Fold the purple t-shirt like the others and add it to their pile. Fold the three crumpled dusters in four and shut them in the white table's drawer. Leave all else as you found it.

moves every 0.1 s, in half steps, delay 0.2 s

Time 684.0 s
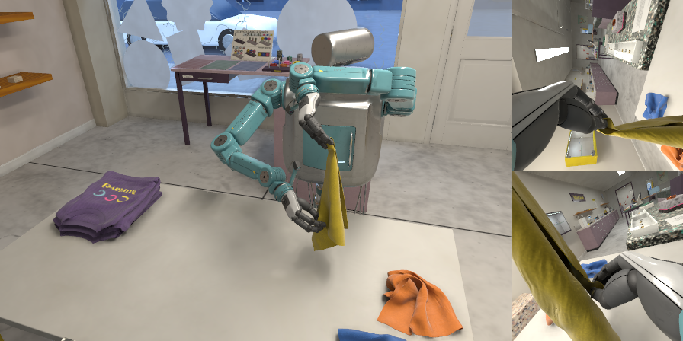C529 R543662466585542470467500406002t515541623i521559624m504556625e467644563 L542598468554570454544523587000t515458625i521451625m504454625e600575510

Rt504527486i499481492m500490495
Rm500491496
Rt503525487i498482492
hold
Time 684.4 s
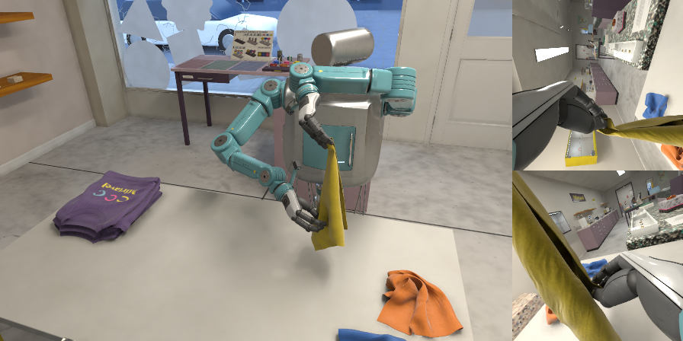C529 R543662467585542470467500406000t516545621i523555624m504552623e467645563 L542598468554570454544523587000t515458625i521451625m504454625e600575510

hold
Rt503525486i497481491m501495497
hold
hold
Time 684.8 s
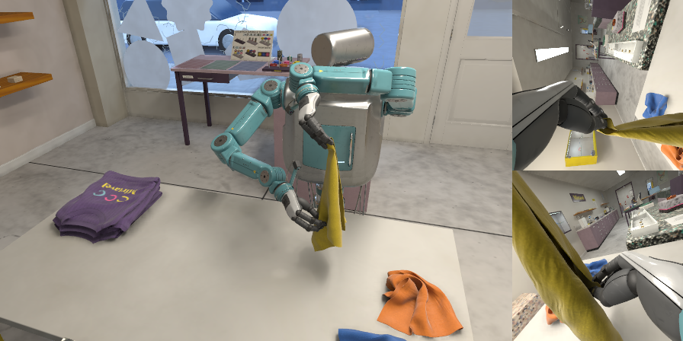C529 R543662467585542470467500406000t516546622i522555624m504550622e467645563 L542598468554570454544523587000t515458625i521450625m504454625e600575510

hold
hold
Rm500495498
hold
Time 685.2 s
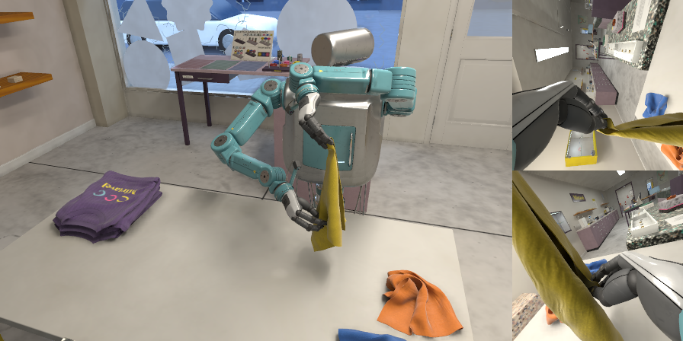C529 R543662467585542470467500406000t518546622i525555624m505550622e467645563 L542598468554570454544523587000t515458625i521451625m504454625e600575510

hold
Rt502526486
hold
Rm501495497
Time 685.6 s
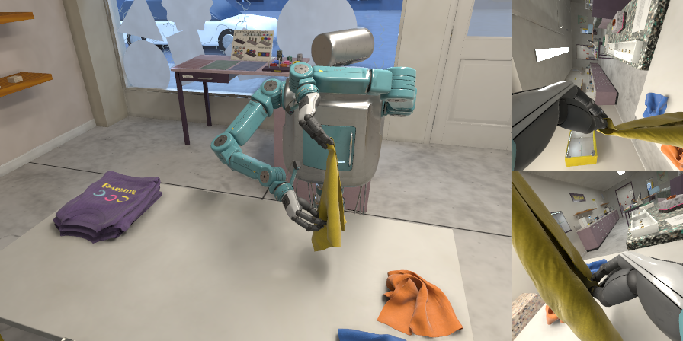C529 R543662467585542470467500406000t518546622i525555624m504549622e467645563 L542598468554570454544523587000t515458625i521450625m504454625e600575510

hold
hold
hold
hold
hold
